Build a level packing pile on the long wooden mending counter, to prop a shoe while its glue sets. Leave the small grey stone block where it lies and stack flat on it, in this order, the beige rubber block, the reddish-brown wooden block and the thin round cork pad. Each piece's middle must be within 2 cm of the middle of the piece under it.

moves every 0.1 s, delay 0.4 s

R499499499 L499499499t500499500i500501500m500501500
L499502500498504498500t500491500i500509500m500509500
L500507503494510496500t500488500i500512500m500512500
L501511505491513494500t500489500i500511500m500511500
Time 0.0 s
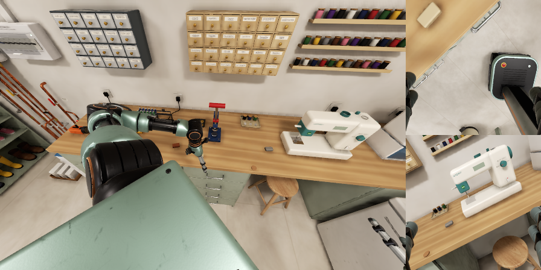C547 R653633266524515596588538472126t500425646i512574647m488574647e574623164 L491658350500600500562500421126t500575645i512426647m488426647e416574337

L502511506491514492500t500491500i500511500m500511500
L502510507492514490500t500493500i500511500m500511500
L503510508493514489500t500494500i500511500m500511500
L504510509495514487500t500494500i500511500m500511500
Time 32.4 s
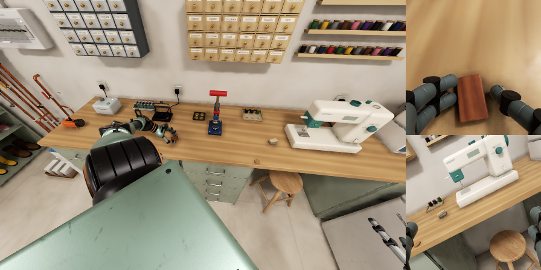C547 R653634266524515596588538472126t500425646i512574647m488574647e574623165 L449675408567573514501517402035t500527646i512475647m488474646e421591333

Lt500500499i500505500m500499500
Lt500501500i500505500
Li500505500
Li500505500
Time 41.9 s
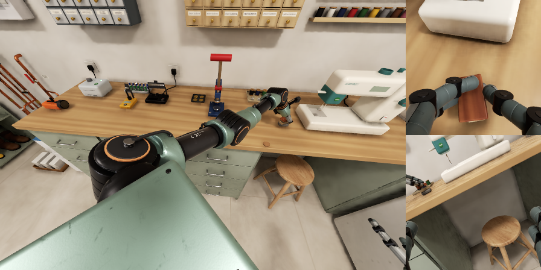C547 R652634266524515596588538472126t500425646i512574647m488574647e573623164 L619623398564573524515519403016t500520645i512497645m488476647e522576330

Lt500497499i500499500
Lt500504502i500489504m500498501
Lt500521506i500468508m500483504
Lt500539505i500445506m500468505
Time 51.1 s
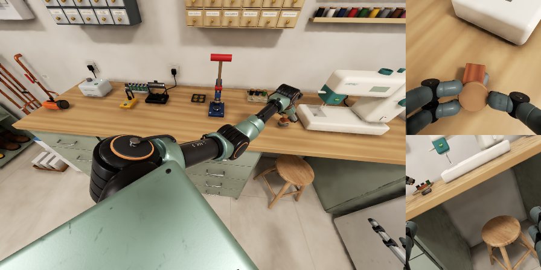C547 R653634266524515596588538472126t500425646i512574647m488574647e573623164 L615617397550577539545515412025t500523630i512481631m488479630e524583324

L498507499
hold
hold
L498499499
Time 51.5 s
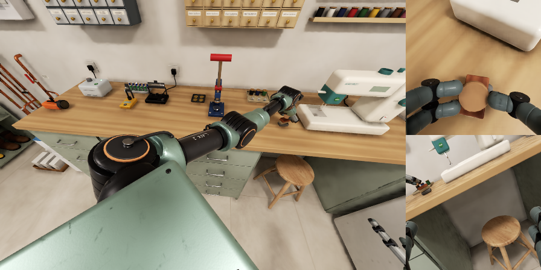C547 R652634266524515596588538472126t500425646i512574647m488574647e573623164 L618621399550577539545515412025t500523630i512481631m488479630e526575326

hold
hold
hold
hold
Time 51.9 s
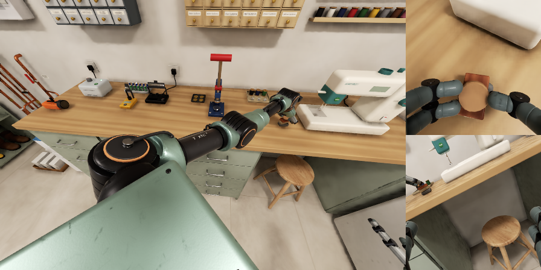C547 R652634266524515596588538472126t500425646i512574647m488574647e573623164 L618623399550577539545515412025t500523630i512481631m488479630e526575326

L497499498
hold
L497499498
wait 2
Lt500498500i500503499
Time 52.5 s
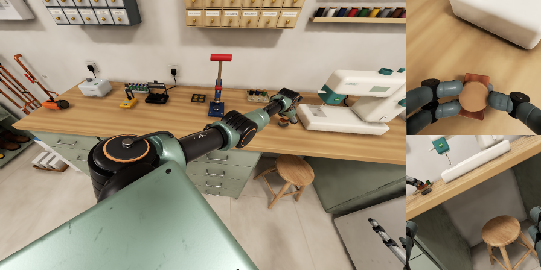C547 R652634266524515596588538472126t500425646i512574647m488574647e573623164 L618623399550577539545515412025t500523630i512481631m488479630e526576326

Lt500499500i500501500m500501500
Lt500501500i500499500m500499500
Lt500502500i500498500m500498500
Lt500504500i500496500m500496500
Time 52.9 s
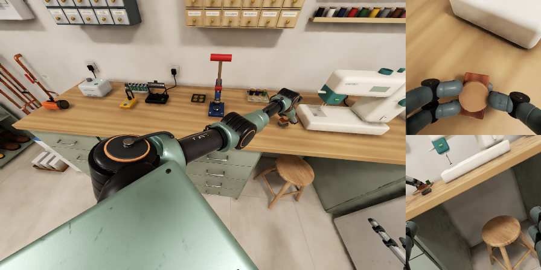C547 R652634266524515596588538472126t500425646i512574647m488574647e573623164 L618623399550577539545515412025t500523630i512481631m488479630e526576326

Lt500505500i500494500m500495500
Lt500507500i500490499m500493500
Lm500494500
Lt500503499
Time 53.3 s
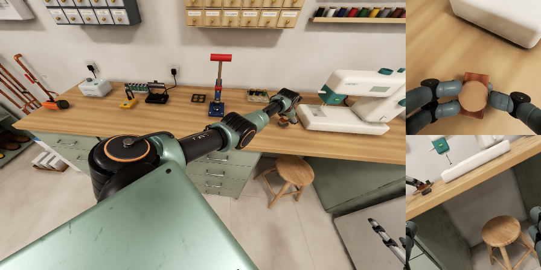C547 R652634266524515596588538472126t500425646i512574647m488574647e573623164 L618623399550577539545515412028t500525630i512480631m488478630e526576326

Li500498500
hold
hold
L497487499t500505506i500490511m500490511
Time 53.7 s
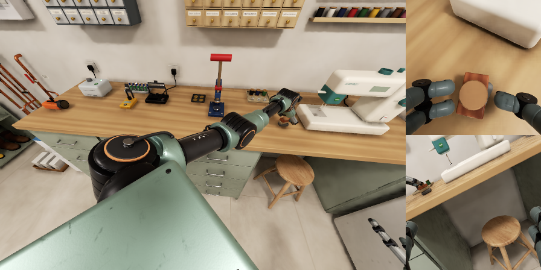C547 R652634266524515596588538472126t500425646i512574647m488574647e573623164 L618623399550577539545515412043t500531630i512471631m488472630e526576326

L496475498t500509512i500493511m500492511
L491469494t500509511i500494508
L486471489i500496504m500496504
L481472486t500503503i500497502
L476475481t500503501
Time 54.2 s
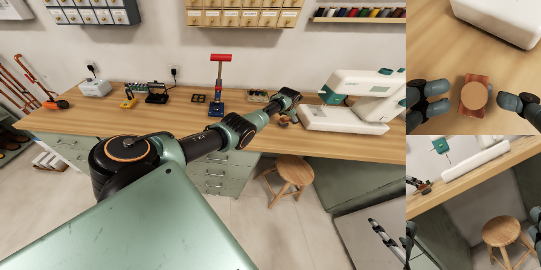C547 R652634266524515596588538472126t500425646i512574647m488574647e573623164 L618618399550577539545515412056t500536635i512463639m488463638e526577326

L470478477t500501500
L469481476500500500500t500499499
L472483479t500499499
L482489486
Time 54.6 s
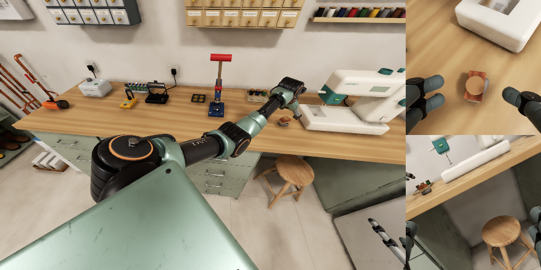C547 R652634266524515596588538472126t500425646i512574647m488574647e573623164 L611606393551577540545515412066t500543642i512459643m488459642e522588323

hold
hold
hold
hold
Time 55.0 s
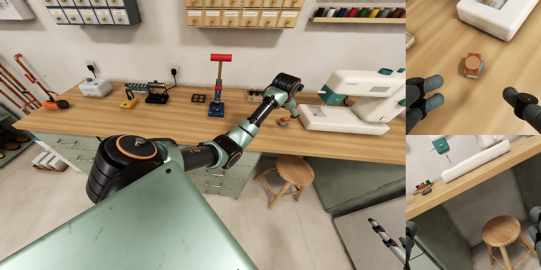C547 R653634266524515596588538472126t500425646i512574647m488574647e573623164 L600600385551576540546515412066t500542641i512459643m488459642e518598320

hold
hold
L499498500
hold
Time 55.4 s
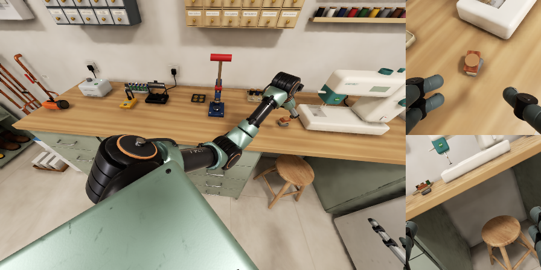C547 R653634266524515596588538472126t500425646i512574647m488574647e573623164 L600600385550577540545515412066t500542641i512459643m488459642e518598320

L499499500
hold
hold
hold
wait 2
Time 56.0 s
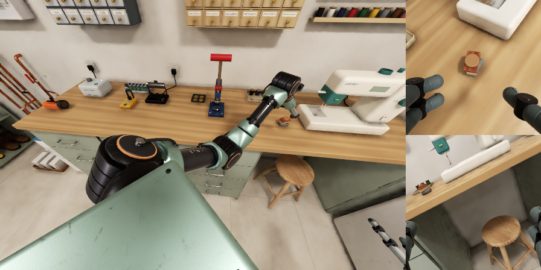C547 R653634266524515596588538472126t500425646i512574647m488574647e573623164 L600600385550577540545515412066t500542641i512459643m488459642e518597320

hold
hold
hold
hold
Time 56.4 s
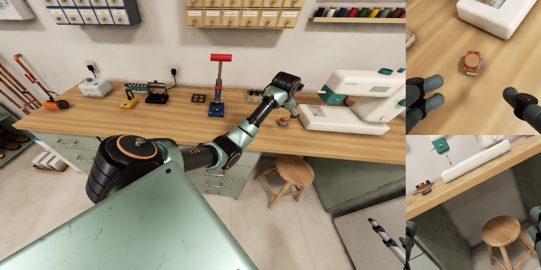C547 R653634266524515596588538472126t500425646i512574647m488574647e573623164 L600600385550577540545515412066t500542641i512459643m488459642e518597320

hold
hold
hold
hold
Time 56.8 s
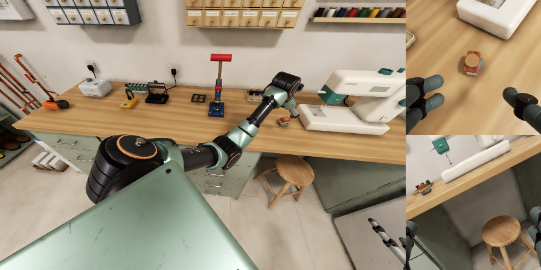C547 R653634266524515596588538472126t500425646i512574647m488574647e573623164 L600600385550577540545515412066t500542641i512459643m488459642e518597320

done
